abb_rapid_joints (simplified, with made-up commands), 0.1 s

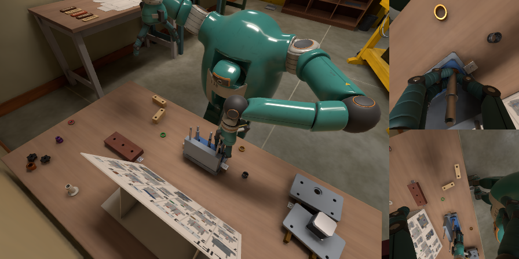R joints 120 85 -70 122 -54 102 82, 313 -225 338, 1 0 -100, -98 22 -1, 126, tips 0 -90 136, 12 89 137, -12 89 137. L joints 91 61 -81 118 -92 78 126, 395 148 71, 1 -1 -100, 65 76 0, 3, tips 0 11 144, 12 -10 142, -12 -9 143. Torso joints 474. Base. Camera 821 271 682, -56 -34 -75, -57 82 6
T_ROB_R: MoveAbsJ [120.0,84.6,-69.6,122.1,-53.7,101.7,81.6], v10, fine, tool0;
T_ROB_R: g_MoveTo 126.1;
T_ROB_R: Set_thumb [0.0,-90.1,136.2];
T_ROB_R: Set_index [11.5,88.8,137.2];
T_ROB_R: Set_middle [-11.5,89.5,137.2];
T_ROB_L: MoveAbsJ [90.6,60.8,-81.5,118.2,-91.6,77.9,126.1], v10, fine, tool0;
T_ROB_L: g_MoveTo 2.8;
T_ROB_L: Set_thumb [0.0,10.7,143.6];
T_ROB_L: Set_index [11.5,-9.5,142.5];
T_ROB_L: Set_middle [-11.5,-8.9,142.7];
Set_torso [474.2];
Set_base [0.0,0.0,0.0];

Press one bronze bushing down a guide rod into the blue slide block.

T_ROB_R: MoveAbsJ [120.3,84.3,-69.5,121.7,-53.7,102.0,81.8], v40, fine, tool0;
T_ROB_R: Set_thumb [0.0,-90.5,135.8];
T_ROB_R: Set_index [11.5,89.4,136.5];
T_ROB_R: Set_middle [-11.5,89.4,137.3];
T_ROB_L: MoveAbsJ [89.2,60.5,-82.6,117.8,-93.2,77.2,126.2], v150, fine, tool0;
T_ROB_L: g_MoveTo 0.0;
T_ROB_L: Set_thumb [0.0,-1.2,138.7];
T_ROB_L: Set_index [11.5,-2.5,142.5];
T_ROB_L: Set_middle [-11.5,-2.9,141.7];
Set_torso [472.9];
Set_base [0.1,-0.1,0.0];
